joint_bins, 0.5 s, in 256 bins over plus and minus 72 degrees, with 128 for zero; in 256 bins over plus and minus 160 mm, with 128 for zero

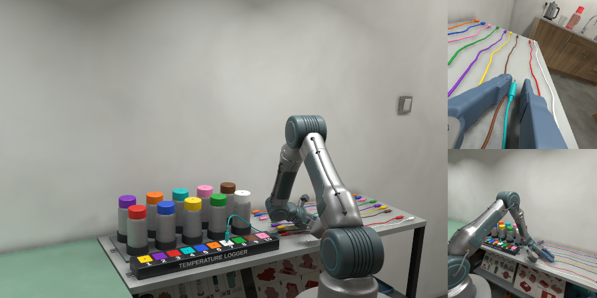R joints 27 46 108 -87 67 -31, 415 -456 22, -31 -87 -38, -95 31 5, 21. Torso joints 18. Base. Camera -544 979 691, 72 -66 -22, -67 -74 3

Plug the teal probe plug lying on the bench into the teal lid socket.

129 129 129 127 128 130 0 128 128 128 128
